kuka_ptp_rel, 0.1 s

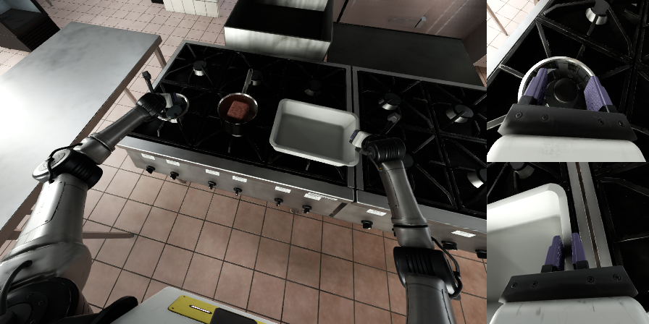R joints 41 37 -35 81 -148 52 30, 706 -343 136, 77 5 -64, -3 -99 -11, 16. L joints 52 51 -59 67 -155 35 55, 709 524 127, 80 26 -54, 31 -95 0, 64. Torso joints 486. Base. Camera 218 16 698, 40 11 -91, 26 -97 0

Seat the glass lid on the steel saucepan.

R: GRIP(13.0)
L: PTP_REL {A1 -0.02, A2 -0.28, A3 -0.04, A4 -0.55, A5 0.07, A6 -0.29, A7 -0.18}
L: GRIP(50.5)
